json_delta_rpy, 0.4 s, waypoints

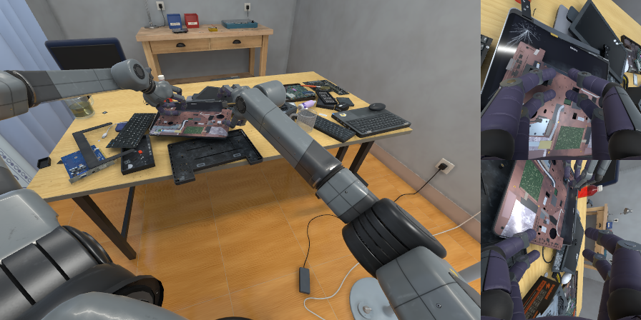R 737 450 134, 36 79 -49, 34 38 86, 85, tips 22 -53 176, 22 52 176, -22 52 176, -22 -52 176. L 704 702 95, 68 7 -73, 58 -67 47, 20, tips 22 21 175, 22 -18 175, -22 -19 175, -22 19 175. Camera 123 42 504, 65 37 -67, 49 -87 0

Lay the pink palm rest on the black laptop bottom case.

{"right": {"position": {"x": 0.1, "y": -0.2, "z": 0.0}, "thumb": {"thumb_x": 0.0, "thumb_y": -0.2, "thumb_z": 0.0}, "index": {"index_x": 0.0, "index_y": 0.2, "index_z": -0.1}, "middle": {"middle_x": 0.0, "middle_y": 0.2, "middle_z": -0.1}}, "left": {"position": {"x": -46.9, "y": 16.2, "z": 2.2}, "rotation": {"roll": -14.2, "pitch": 3.8, "yaw": 7.1}, "grip": 0.08, "thumb": {"thumb_x": 0.0, "thumb_y": -1.8, "thumb_z": 1.1}, "index": {"index_x": 0.0, "index_y": 0.3, "index_z": 1.1}, "middle": {"middle_x": 0.0, "middle_y": 0.3, "middle_z": 1.1}, "ring": {"ring_x": 0.0, "ring_y": -0.1, "ring_z": 1.1}}}
